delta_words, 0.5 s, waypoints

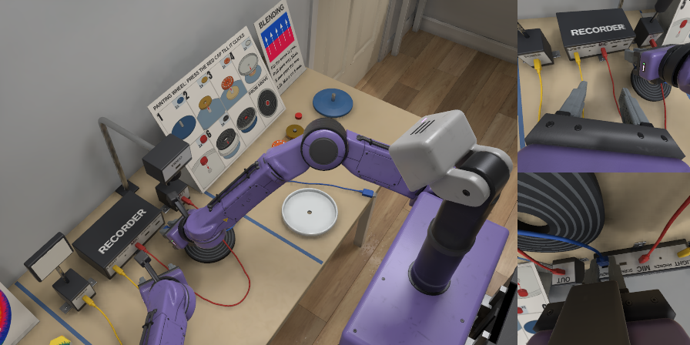R -263 1126 702, -57 71 42, -59 1 -81, 20. L -258 1059 533, -33 71 62, 88 -1 47, 59. Base. Camera 1172, -2 78 62, 100 2 0

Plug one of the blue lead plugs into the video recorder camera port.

R left 7 up 2 away 7 cw 1 close 20 L right 0 tipaway 0 B500500500
